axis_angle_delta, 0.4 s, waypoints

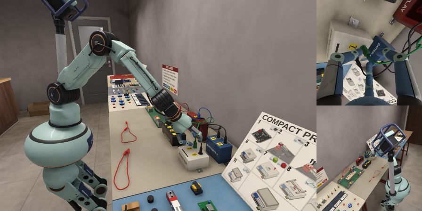R 573 -355 97, 60 -6 -80, 80 2 60, 37, tips 0 -27 147, 23 14 146, -23 13 146. Base. Camera 236 -956 499, 25 91 -33, 96 -27 -1

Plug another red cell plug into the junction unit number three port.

position: -1.6 1.0 2.2; rotation: 0.88 0.24 -0.40 0.6; gripper: 3.2; thumb: 0.0 0.3 0.0; index: -0.1 -0.1 0.0; middle: 0.1 -0.1 0.1
base: 0.0 0.0 0.0
